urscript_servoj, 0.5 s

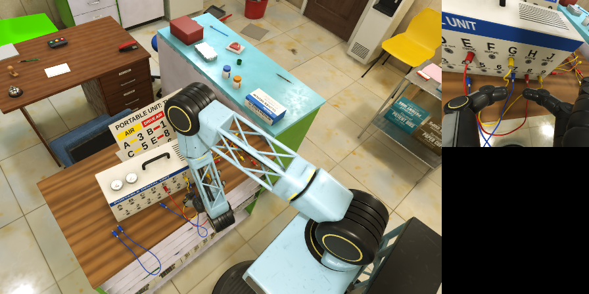R joints -9 77 6 130 28 -79 88, 577 20 133, 74 -27 -61, -22 -96 16, 25, tips 0 -25 157, 30 125 157, 0 23 160, -30 124 157. Torso joints 901. Base. Camera 147 449 1303, 36 -47 -80, -70 -71 9
servoj([-0.1591, 1.3481, 0.1026, 2.2735, 0.4847, -1.3807, 1.5299])
rq_move(214)
set_thumb([0.000, -0.025, 0.157])
set_index([0.030, 0.125, 0.157])
set_middle([0.000, 0.023, 0.160])
set_ring([-0.030, 0.124, 0.157])
set_torso([0.901])
set_base([0.000, 0.000, 0.0000])

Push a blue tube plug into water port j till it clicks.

servoj([-0.2458, 1.2286, 0.2547, 2.2313, 0.7567, -1.2337, 1.4040])
set_thumb([0.000, -0.026, 0.158])
set_middle([0.000, 0.024, 0.160])
set_ring([-0.030, 0.125, 0.157])
